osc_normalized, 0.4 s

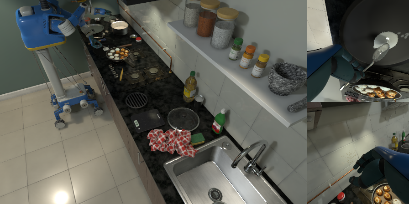R 555 -275 1324, 78 40 -49, 50 -86 9, 22, tips 15 29 124, 21 66 125, 4 65 125. L 440 -214 988, 71 -68 -20, 46 22 86, 0, tips 14 -39 124, 20 -51 126, 4 -52 125. Base. Camera 75 -2161 2105, 31 63 -71, 90 -44 1

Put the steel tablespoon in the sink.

[0.000, -0.002, 0.000, 0.000, 0.000, 0.000, 0.52, 0.000, 0.000, 0.000, 0.000, 0.000, 0.000, 0.000, 0.000, 0.000, -0.079, -0.097, 0.057, 0.627, -0.606, 0.033, 1.00, 0.000, 0.000, 0.000, 0.000, 0.000, 0.000, 0.000, 0.000, 0.000, 0.000, 0.000, 0.000]
